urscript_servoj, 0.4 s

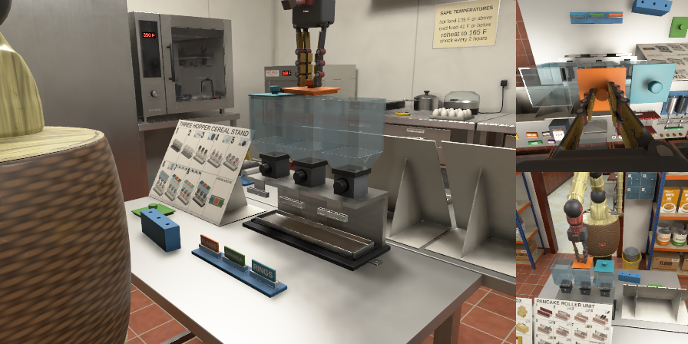R joints 15 23 33 62 3 61 -3, 707 -164 415, 4 4 -100, 24 97 5, 26. Torso joints 394. Base. Camera -208 -598 435, 81 53 -24, 54 -84 -2
servoj([0.2588, 0.3928, 0.5686, 1.0780, 0.0572, 1.0668, -0.0438])
rq_move(205)
set_torso([0.394])
set_base([0.000, 0.000, 0.0000])

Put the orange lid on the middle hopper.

servoj([0.2605, 0.3927, 0.5770, 1.0857, 0.0573, 1.0514, -0.0425])
rq_move(222)
